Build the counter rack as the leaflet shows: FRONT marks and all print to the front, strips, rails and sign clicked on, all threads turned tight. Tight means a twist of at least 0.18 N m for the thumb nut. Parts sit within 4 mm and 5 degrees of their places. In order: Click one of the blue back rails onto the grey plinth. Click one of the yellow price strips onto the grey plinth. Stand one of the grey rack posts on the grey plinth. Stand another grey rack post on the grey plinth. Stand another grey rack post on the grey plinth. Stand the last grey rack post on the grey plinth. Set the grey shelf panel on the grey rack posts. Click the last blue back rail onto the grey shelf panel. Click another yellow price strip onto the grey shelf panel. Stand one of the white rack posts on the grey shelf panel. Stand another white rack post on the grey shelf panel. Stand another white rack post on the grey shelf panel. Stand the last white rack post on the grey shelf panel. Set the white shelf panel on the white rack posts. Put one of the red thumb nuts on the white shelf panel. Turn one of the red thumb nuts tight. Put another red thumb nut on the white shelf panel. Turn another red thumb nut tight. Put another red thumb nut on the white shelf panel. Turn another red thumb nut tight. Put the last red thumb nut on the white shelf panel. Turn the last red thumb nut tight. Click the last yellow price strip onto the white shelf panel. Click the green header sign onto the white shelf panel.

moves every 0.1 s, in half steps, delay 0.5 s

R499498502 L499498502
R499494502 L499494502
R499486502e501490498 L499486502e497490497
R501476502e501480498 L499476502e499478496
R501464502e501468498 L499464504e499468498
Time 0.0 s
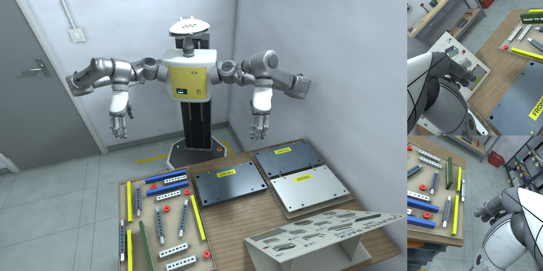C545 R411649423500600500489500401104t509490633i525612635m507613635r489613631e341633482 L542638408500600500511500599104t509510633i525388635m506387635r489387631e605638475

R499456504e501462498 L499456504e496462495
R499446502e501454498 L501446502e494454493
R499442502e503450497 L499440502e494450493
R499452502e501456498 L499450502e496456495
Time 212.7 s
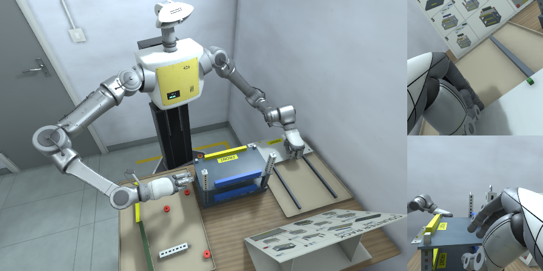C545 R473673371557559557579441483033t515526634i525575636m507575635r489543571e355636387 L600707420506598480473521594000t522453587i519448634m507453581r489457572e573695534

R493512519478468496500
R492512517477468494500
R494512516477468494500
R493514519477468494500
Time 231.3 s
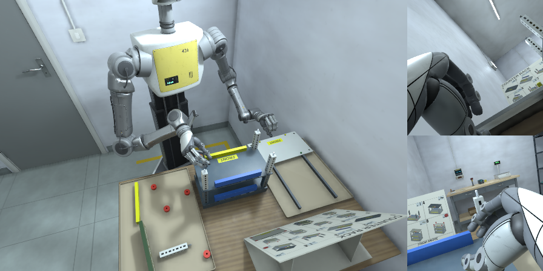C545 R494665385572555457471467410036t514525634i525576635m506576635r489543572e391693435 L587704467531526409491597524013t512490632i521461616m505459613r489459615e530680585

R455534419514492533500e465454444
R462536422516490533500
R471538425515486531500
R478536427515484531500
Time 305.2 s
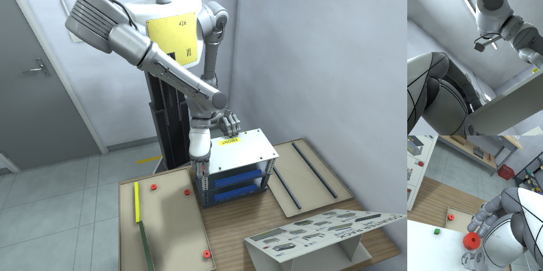C545 R493647364500600500492500400033t515526634i526576635m507575635r489543571e437534381 L522648403528509404497600509025t511498633i522457620m505457616r489457613e498670541

R499500498 Lr499502495
Lr500500497
Lr500498497
Lr500499497
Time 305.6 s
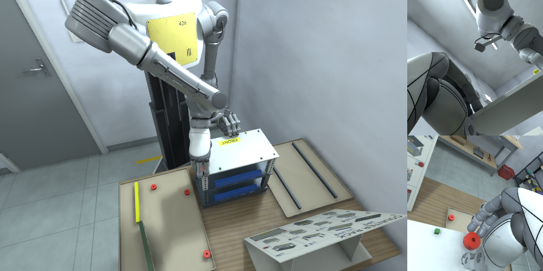C545 R493647364500600500491500400033t515526634i526576635m507575635r489543571e437534381 L522647404528509404498600509025t511498633i522458620m505457616r489460617e498670541

Lr500500497
Rt500501500i500499500m500499500 Lr501502499
Rt501504500i500495500m500496500 Lr501503501
Rm500495500 Lr501505501
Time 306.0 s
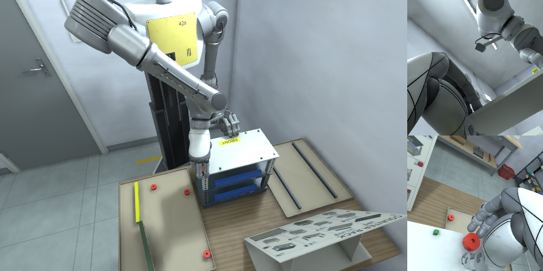C545 R493647363500600500491500400033t515526634i526576635m507575635r489543571e437534381 L522648403528509404497600509025t511498633i522458620m505457616r489458615e498670541

Rt501504500i500495500m500495500 Lr500507500
Rt501504500i500495500m500495500
Lr500506497
Rt500501500i499498500m500499500 Lr499505495
Rt501510497i499494498m500495498r500500498 Lr499503495
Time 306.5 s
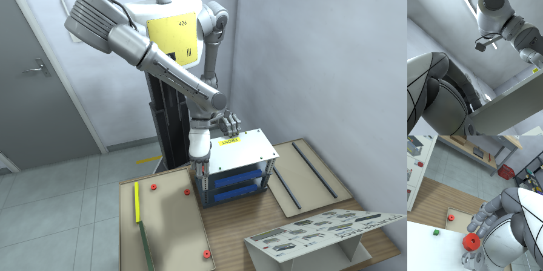C545 R493647364500600500491500400031t515527634i526574636m507574635r489543571e437534381 L522648403528509404497600509025t511498633i522457620m505457616r489457614e498670541

Rt502521493i498489496m500490496r500500497 Lr500501496
R501498502500502500500t502524491i498487495m499489495r500500497 Lr500500497
Rt501519494i498489496m499491496r500500497 Lr500500496
R501498502500510500500t501516495i498490497m500493497r500500497
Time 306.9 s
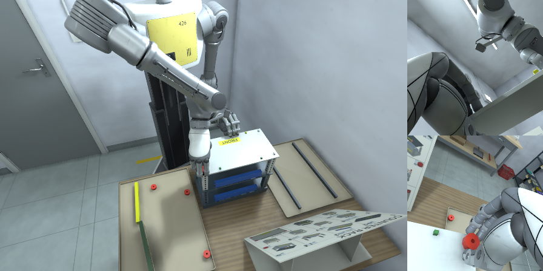C545 R493647364500600500491500400021t515532634i526569636m507569636r489543571e437534381 L522648404528509404497600509025t511498633i522458620m505457616r489460617e498670541

R501498502500524500500t501516495r500500497 Lr501502497
R501498502500552500500t501515496r500500497 Lr501503500
R501498504500582500500t501515496i499491498m499494498r500501497 Lr501504501
R503498503501600502500t501516495i499490497m499493497r500501497 Lr501506500
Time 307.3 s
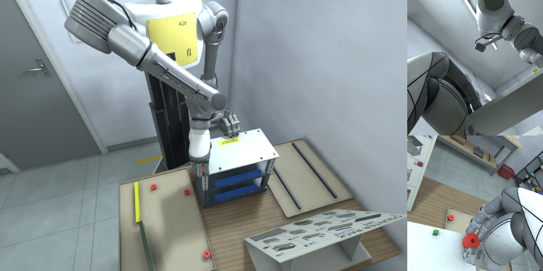C545 R493647363500600500491500400017t516534633i526568635m507567635r489543569e437534381 L522648403528509404497600509025t511498633i522458620m505457616r489458615e498670541

R501498502501606502500t501517494r500501497 Lr500507500
R501498502500606500500t501517494r500501498e538552501
R501498502500604500500t501516495 Lr500505497
R501498502500604500500t500515495i498491497r500502499 Lr499504494
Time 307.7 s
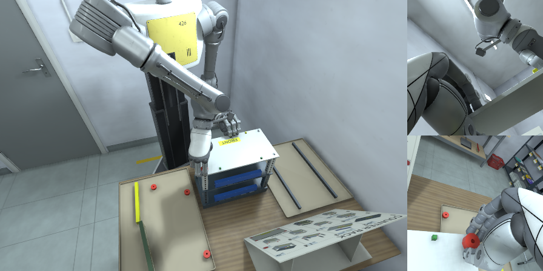C545 R493647363500600500472500404018t516533634i525568635m507567635r489543565e440536381 L522648403528509404497600509025t511498633i522457620m505457616r489457613e498670541

R500498500500604500500t500515495 Lr499501496
R500498500500604500500t500515495 Lr500499497
R498498501500604500500t500517494i498490497 Lr500499497
R498498501502604499500t501519494i498489497m500492497 Lr500500496
